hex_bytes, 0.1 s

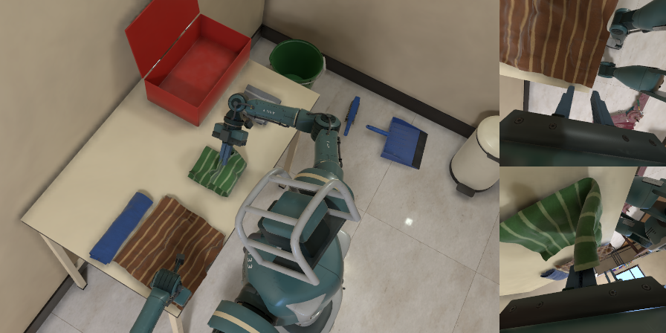R 26 1666 904, -21 68 -70, 85 -22 -47, 3. L -111 1660 439, 4 99 10, 87 1 -50, 32. Base. Camera 1758, 6 88 47, 100 -7 0

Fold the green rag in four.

82378F82979C7EB85EFFF800800800800800800B63800800800
